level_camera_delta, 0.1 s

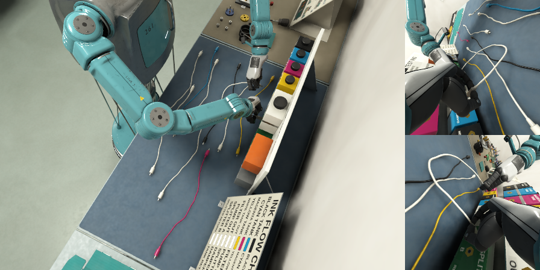R 271 1035 576, 46 86 -21, 42 0 91, 0, tips 19 37 105, 19 55 107, 7 45 63. L 283 1025 716, 38 91 -18, 43 0 90, 1, tips 18 -35 106, 19 -57 108, 7 -45 62. Base. Camera 1088, 5 90 43, 100 -6 0

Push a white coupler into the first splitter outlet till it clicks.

R504498494500501499501t501514493i503486492m500500501 L501501499500500500499t501493497i501508495m500500500 B500500500
